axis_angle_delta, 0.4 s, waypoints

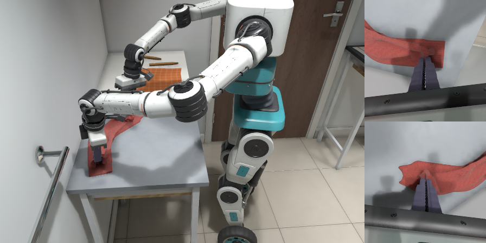R 519 132 846, 16 14 -98, 51 83 20, 2. L 541 416 847, 17 -11 -98, -52 83 -18, 3. Base. Camera 125 1096 1564, 13 -79 -60, -99 -16 0

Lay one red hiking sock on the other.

right position: -0.7 -0.9 -3.1; rotation: -0.63 0.77 0.11 5.7; gripper: 0.0
left position: -0.8 1.2 -3.1; rotation: 0.48 0.88 0.08 5.5; gripper: 0.2
base: 0.0 0.0 0.0
